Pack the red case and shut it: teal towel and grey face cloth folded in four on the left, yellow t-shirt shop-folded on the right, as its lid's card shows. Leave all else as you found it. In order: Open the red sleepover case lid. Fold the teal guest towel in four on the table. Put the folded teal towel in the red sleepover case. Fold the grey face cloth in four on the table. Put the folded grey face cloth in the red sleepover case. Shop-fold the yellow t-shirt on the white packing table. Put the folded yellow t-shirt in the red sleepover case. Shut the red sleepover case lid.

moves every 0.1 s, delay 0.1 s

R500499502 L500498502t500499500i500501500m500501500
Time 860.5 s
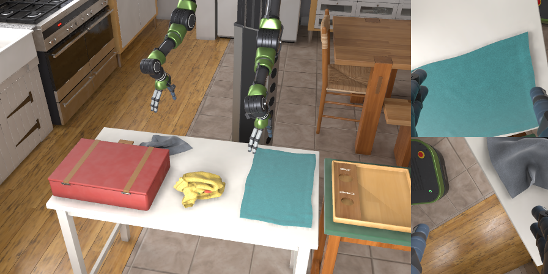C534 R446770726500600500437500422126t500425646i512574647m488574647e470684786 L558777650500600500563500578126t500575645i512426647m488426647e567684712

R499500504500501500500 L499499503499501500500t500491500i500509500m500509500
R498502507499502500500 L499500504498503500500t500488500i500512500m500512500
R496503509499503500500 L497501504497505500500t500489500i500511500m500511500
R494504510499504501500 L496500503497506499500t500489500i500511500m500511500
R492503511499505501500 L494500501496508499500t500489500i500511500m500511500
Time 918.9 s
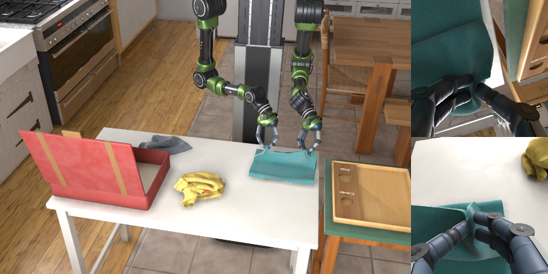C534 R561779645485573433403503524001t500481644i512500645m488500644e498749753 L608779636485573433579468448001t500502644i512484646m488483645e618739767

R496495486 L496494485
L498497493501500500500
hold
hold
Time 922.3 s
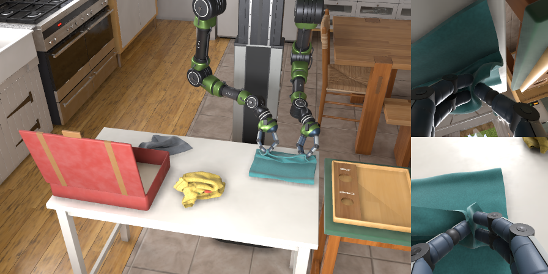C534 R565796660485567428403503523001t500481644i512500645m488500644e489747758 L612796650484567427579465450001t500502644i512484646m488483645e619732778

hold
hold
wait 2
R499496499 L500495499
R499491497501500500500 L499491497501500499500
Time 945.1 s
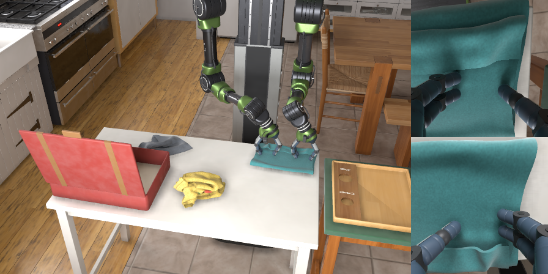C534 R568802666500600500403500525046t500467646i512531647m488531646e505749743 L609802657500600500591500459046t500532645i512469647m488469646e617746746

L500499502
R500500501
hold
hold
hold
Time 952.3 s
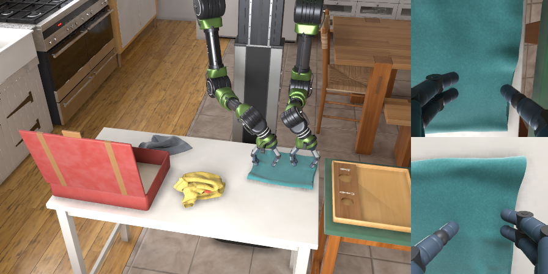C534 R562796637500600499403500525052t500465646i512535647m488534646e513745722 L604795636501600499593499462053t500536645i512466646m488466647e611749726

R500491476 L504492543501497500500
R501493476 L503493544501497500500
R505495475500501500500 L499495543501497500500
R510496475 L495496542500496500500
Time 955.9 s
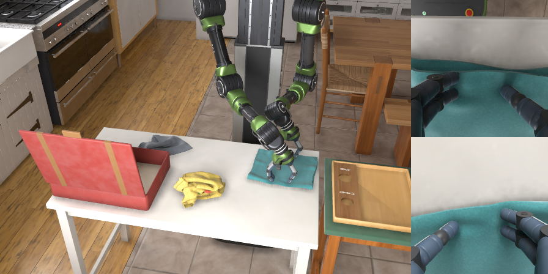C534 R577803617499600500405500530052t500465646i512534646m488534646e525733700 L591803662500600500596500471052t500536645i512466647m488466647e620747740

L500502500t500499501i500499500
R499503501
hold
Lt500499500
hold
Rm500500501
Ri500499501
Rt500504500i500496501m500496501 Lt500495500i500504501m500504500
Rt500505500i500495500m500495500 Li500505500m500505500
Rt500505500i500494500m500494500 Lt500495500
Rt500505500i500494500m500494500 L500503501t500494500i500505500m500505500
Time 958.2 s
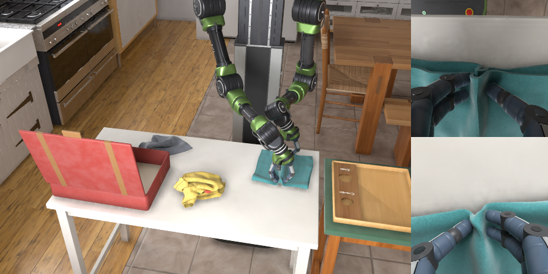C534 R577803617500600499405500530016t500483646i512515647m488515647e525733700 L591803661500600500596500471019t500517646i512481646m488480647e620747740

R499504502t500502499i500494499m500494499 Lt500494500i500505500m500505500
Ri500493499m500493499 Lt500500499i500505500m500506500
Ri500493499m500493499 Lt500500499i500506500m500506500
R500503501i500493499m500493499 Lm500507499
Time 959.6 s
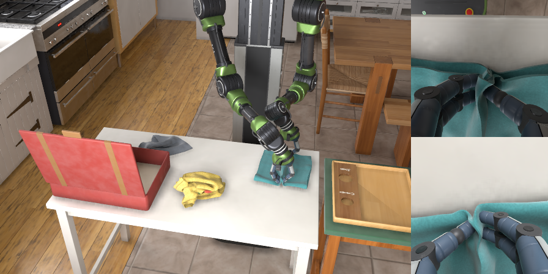C534 R577803617500600499405500530003t500487644i512507646m488507646e525733700 L591803661500600500596500471003t500512644i512491645m488492646e620747740

hold
hold
R499503502
hold
hold
hold
R499504502 L500503501
hold
hold
R499503502
hold
Lt500473484
R499504502 L500502502
hold
hold
R499503502
L500503502
hold
hold
R499504502
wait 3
R499503502
hold
hold
L500502501
R499500502e500497500 L500499501e500497500
R499495502e500491500 L500494501e500491500
R499487501e500483500 L500486502e500483500
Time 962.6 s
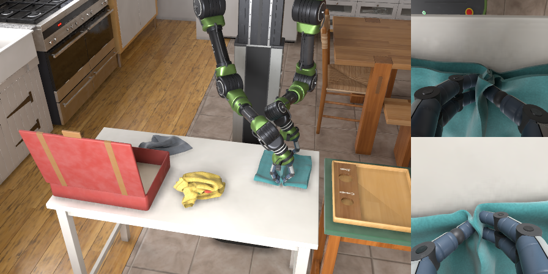C534 R577803617500600499405500530003t500487644i512507646m488507646e525732700 L591803661500600500596500471003t500512644i512491645m488492646e620747740

R500477501i500478488e500476500 L500477502e500476500
R500468501e500472500 L500468502e500472500
R500463501t500528484e500471500 L500464501e500470500
R499465501e499470500 L500465501e500470499
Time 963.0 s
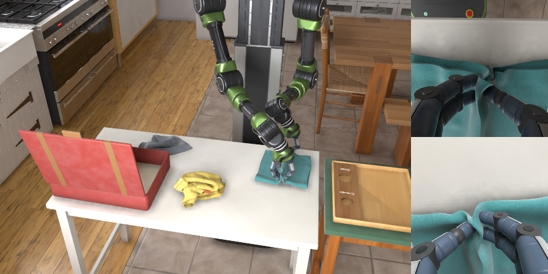C534 R577798617499600500405500530003t500487644i512507646m488507646e525727700 L591798661500600500596500471003t500512644i512491645m488492646e620742740

R499467501e500470500 L500467501e499470499
R499469501e500470499 L499469501e500470499
R499469501e500470499 L499469501e500470499
R499469501e500470499 L499470501e500470499
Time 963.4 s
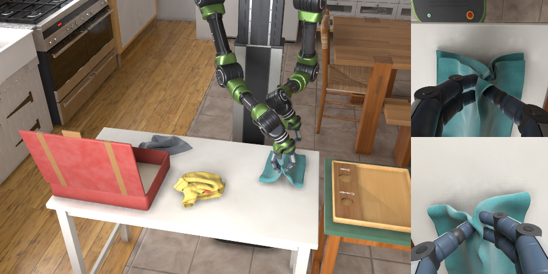C534 R577788617499600500405500530003t500487644i512507646m488507646e524718700 L591787661500600500596500470003t500512644i512491645m488492646e620732740

R500469501e500470499 L500470501e500470499
R500470501e500470499 L500470501e500470499
R500471501e500470499 L500471501e500471499
R499471501e500470499 L499471501e500471499
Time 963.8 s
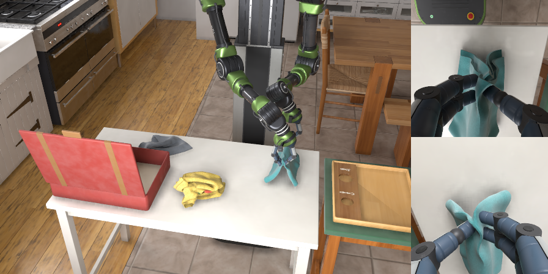C534 R577779617499600500405500530003t500487644i512507646m488507646e524709700 L591778661500600500596500470003t500512644i512491645m488492646e620723740

R499471501e500470499 L499471501e500471499
R499470501e500470499 L499471501e500471499
R499471501e500470499 L499471501e500471499
R499474501e500470499 L500475502e500471500
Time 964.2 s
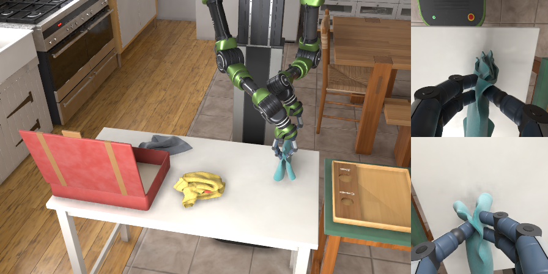C534 R577770617499600500405499530003t500487644i512507646m488507646e524700700 L591769661500600500596500471003t500512644i512491645m488492646e620715740

R500481501e500473498 L500481502e500475500
hold
hold
R499497501m500478488 L499497501
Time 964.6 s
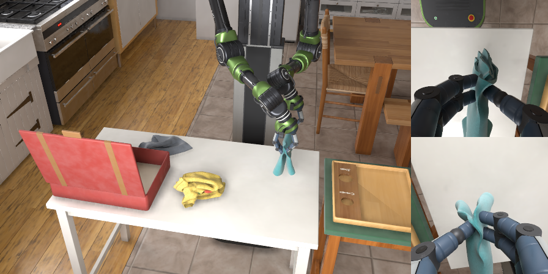C534 R577764617499600500405499530003t500487644i512507646m488507646e525692700 L591763661500600500596500471003t500512644i512491645m488492646e620707740

hold
R499498501
hold
hold
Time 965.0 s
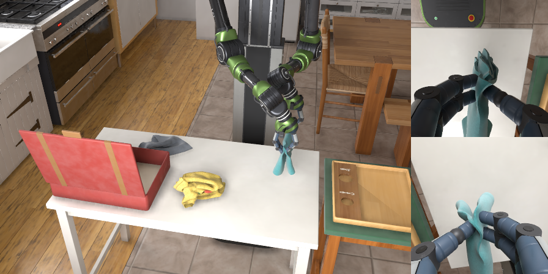C534 R577763617499600500405499530003t500487644i512507646m488507646e525692700 L591763661500600500596500471003t500512644i512491645m488492646e620706740

hold
hold
hold
hold
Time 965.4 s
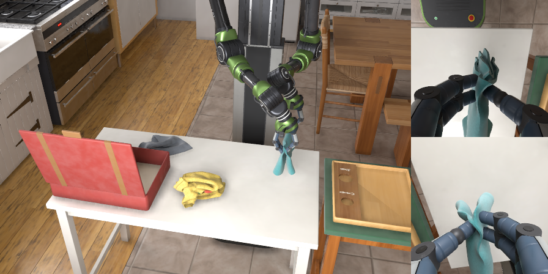C534 R577763617499600500405499530003t500487644i512507646m488507646e525692700 L591763661500600500596500471003t500512644i512491645m488492646e620706740

hold
hold
hold
hold
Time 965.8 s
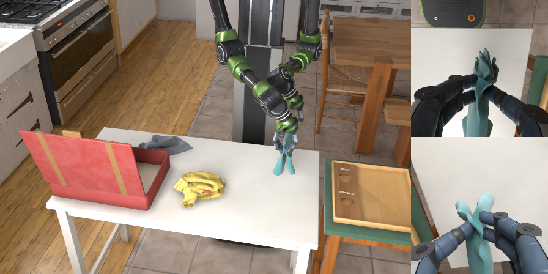C534 R577763617499600500405499530003t500487644i512507646m488507646e525692700 L591763661500600500596500471003t500512644i512491645m488492646e620706740

hold
hold
hold
R495497501498500499500 L495497501498501500500
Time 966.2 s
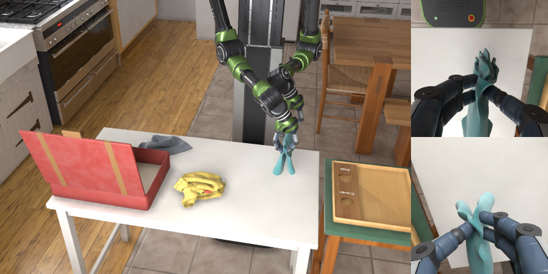C534 R577763617499600500405499530003t500487644i512507646m488507646e525692700 L591763661500600500596500471003t500512644i512491645m488492646e620706740

R490495500496500499500 L489495501495503501500
R482491500493499498500 L480492500491504502500
R475488499491499498500 L473490500488505503500
R471487500489499497500 L468488500486506503500
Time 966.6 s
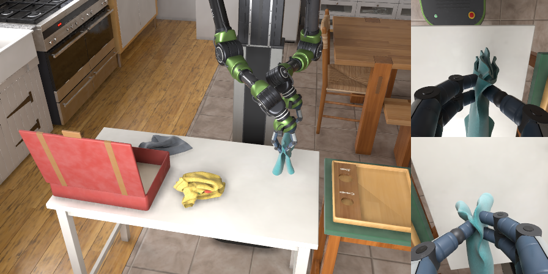C534 R575762616500600497405501530003t500487644i512507646m488507646e523693702 L588762661499600496595500468003t500512644i512491645m488492646e621706740

R469486499488499497500 L465486500485507504500
R468486499488499497500 L465486499484507504500
R468486498488499498500 L465486499484507504500
R469486498487499498500 L465487499484507504500
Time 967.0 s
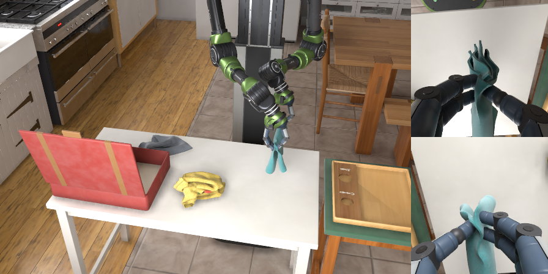C534 R566758616503599485404508528003t500487644i512507646m488507645e517699710 L579758660495598482593497463003t500512644i512491645m488492646e624706740

R470486498488499498500 L466487499485507504500
R474488498489499498500 L470489500487506504500
R479490499491499498500 L476491500489505503500
R486494500m500479489 L485494501
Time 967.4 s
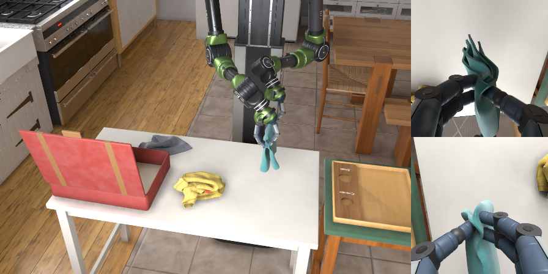C534 R556754614506596472404514525003t500487644i512507646m488506645e511703718 L567754659489593465590494456003t500511644i512491645m488492646e627706737

L492496501496502501500
hold
hold
hold
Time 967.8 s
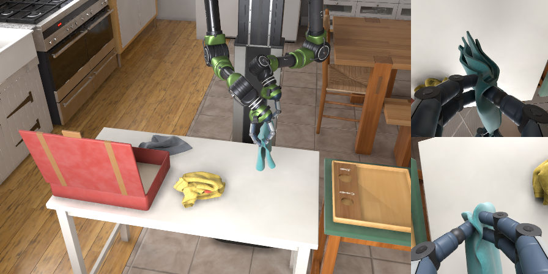C534 R554753614507595469404515524002t500487644i512507646m488506645e510703719 L564753659487591461589493455003t500511644i512491645m488492646e627706736

hold
hold
hold
B502497500
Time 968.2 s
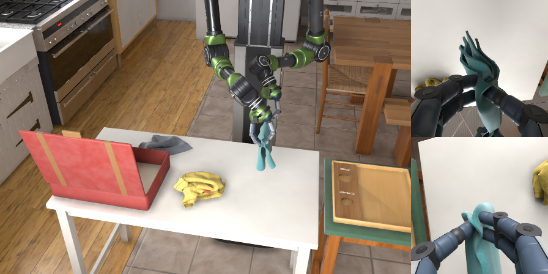C534 R554753614507595469404515524002t500487644i512507646m488506645e510703719 L564753659487591461589493455003t500511644i512491645m488492646e627706736

B505490500
B509480500
B513471500
B518463500
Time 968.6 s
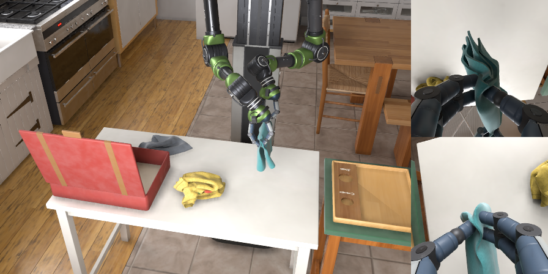C534 R551753613507595468404515524002t500487644i512507646m488506645e506703718 L562753658487591461589494455003t500511644i512491645m488492646e623706735

B522456500
L498500501500500500500 B525449500
B527443500
B529439500
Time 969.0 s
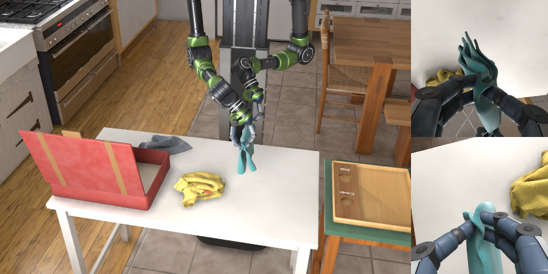C534 R531753609507595469404515525002t500487644i512507646m488506645e487703714 L542753653487591461589493455003t500511644i512491645m488492646e605706730

B531436500
B532434500
L499499501 B532434500
B532435500
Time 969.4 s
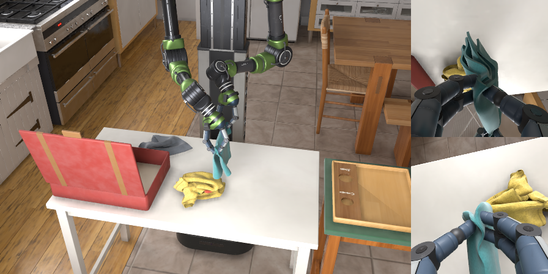C534 R500753601507595469404515524002t500487644i512507646m488506645e452703705 L510753645487591461589494455003t500511644i512491645m488492646e570706722

B531437500
B529439501
R501499501 B527444500
B524450500
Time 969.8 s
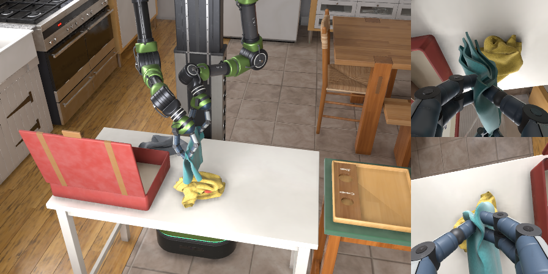C534 R475753594507595469404516524002t500487644i512507646m488506645e432703700 L486753639487591462589494455003t500511644i512491645m488492646e549706717

B521457500
B517464500
B513473500
B509482500
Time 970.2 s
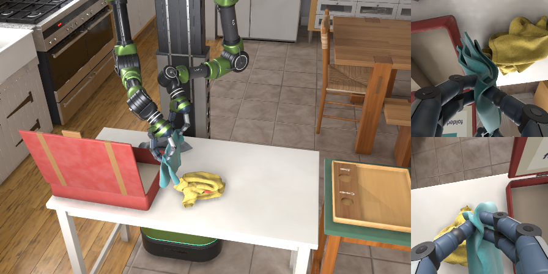C534 R455753589508595469404516524002t500487644i512507646m488506645e412703695 L466753634487591461589493455003t500511644i512491645m488492646e529705712

B505491500
hold
hold
hold
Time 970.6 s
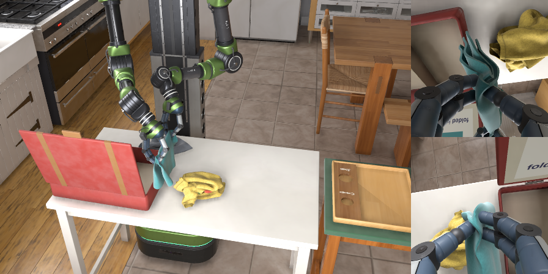C534 R450753588507595469404516524002t500487644i512507646m488506645e407703693 L460753632487591462589493455003t500511644i512491645m488492646e524705710

hold
hold
hold
hold
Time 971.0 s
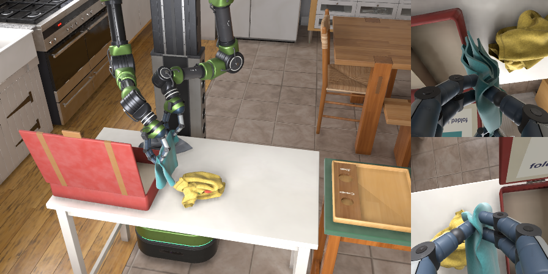C534 R451753588507595469404515524002t500487644i512507646m488506645e407703693 L461753633487591461589494455003t500511644i512491645m488492646e524706710

hold
R501499502
hold
hold
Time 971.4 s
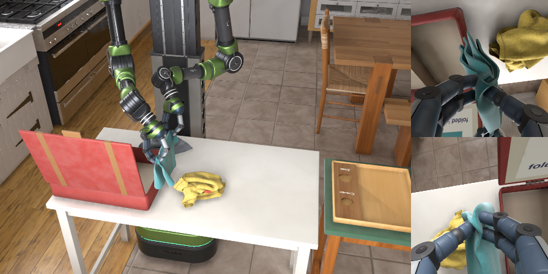C534 R450753588507595469404515524002t500487644i512507646m488506645e407703693 L461753632487591461589494455003t500511644i512491645m488492646e524706710

hold
hold
hold
hold
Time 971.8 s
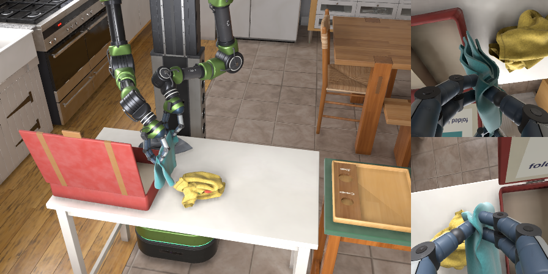C534 R451753588507595469404515524002t500487644i512507646m488506645e407703693 L461753632487591461589494455003t500511644i512491645m488492646e524706710

hold
hold
hold
R500502501 L501502501
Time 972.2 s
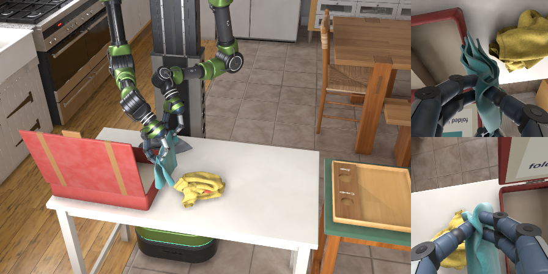C534 R451753588507595469404515524002t500487644i512507646m488506645e407703693 L461753632487591461589494455003t500511644i512491645m488492646e524706710

R501505500 L502506501
R502511500 L504511501
R503515500 L504515501
R502521501 L503520501
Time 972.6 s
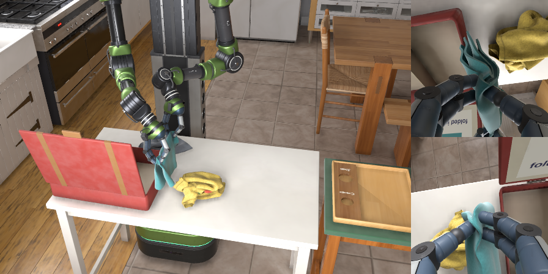C534 R451755588507595469404515524002t500487644i512507646m488506645e407703693 L462755632487591462589494455003t500511644i512491645m488492646e525705711

R499524501500501500500 L500524502
R492524503 L492523503
R483521505 L484520505
R476516506 L476516507
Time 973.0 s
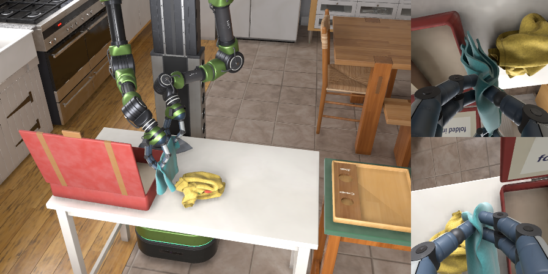C534 R451761588507595469404515525002t500487644i512507646m488506645e407703693 L462761632487591461589494455003t500511644i512491645m488492646e524705711

R472513507 L473513508
R470509507 L470509508
R470507508 L470507508
R469506508 L469505508
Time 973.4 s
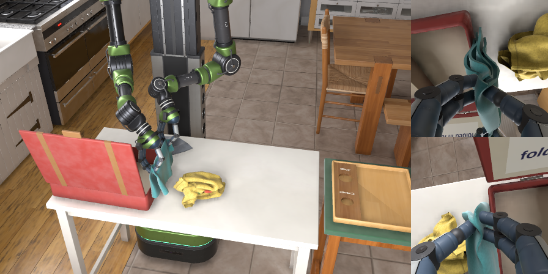C534 R444765589507595469404515525002t500487644i512507646m488506645e405704695 L454766634487591461589493455003t500511644i512491645m488492646e520707706

R469505508 L469505509
R469505508 L469504509
R469505508 L469505509
R470506507 L470506508
